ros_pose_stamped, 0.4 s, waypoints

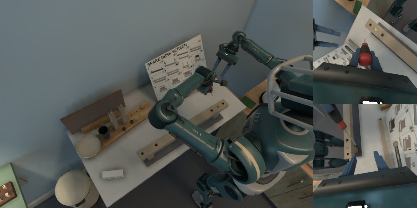R 480 -151 245, -17 59 -79, 99 9 -15, 52. L 407 -3 292, 5 -45 -89, -36 82 -44, 28. Base. Camera 22 588 1220, 42 -29 -86, -56 -83 0
right_pose: {position: {x: 0.4799, y: -0.1508, z: 0.2451}, orientation: {x: -0.655, y: -0.681, z: -0.165, w: 0.283}}
right_gripper: {position: 0.0517}
left_pose: {position: {x: 0.4071, y: -0.0032, z: 0.2917}, orientation: {x: 0.186, y: -0.955, z: 0.231, w: 0.017}}
left_gripper: {position: 0.0285}
base: {forward: 0.0000, left: 0.0000, turn_left: 0.000}

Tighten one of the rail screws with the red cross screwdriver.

right_pose: {position: {x: 0.4797, y: -0.1873, z: 0.2458}, orientation: {x: -0.655, y: -0.681, z: -0.163, w: 0.283}}
left_pose: {position: {x: 0.3629, y: -0.0458, z: 0.3117}, orientation: {x: 0.248, y: -0.967, z: 0.062, w: 0.004}}
left_gripper: {position: 0.0000}
base: {forward: 0.0000, left: 0.0003, turn_left: 0.000}
